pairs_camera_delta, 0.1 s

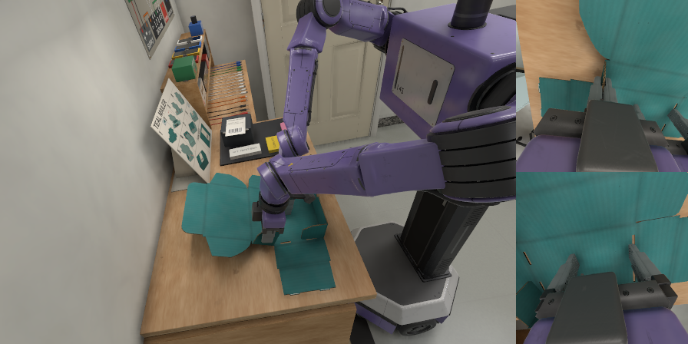R 78 80 827, -6 75 66, -10 -66 74, 94. L 24 165 696, -9 75 66, -8 -66 74, 7. Base. Camera 642, -15 -73 -67

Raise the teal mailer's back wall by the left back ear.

R: position x=+2 y=+10 z=+10 rotation rx=+0.9 ry=+0.2 rz=+0.3 grip=+1 | L: position x=+14 y=-2 z=+0 rotation rx=-0.3 ry=-5.9 rz=+7.2 grip=-2 | base forward=+0 left=+0 turn_left=+0.0
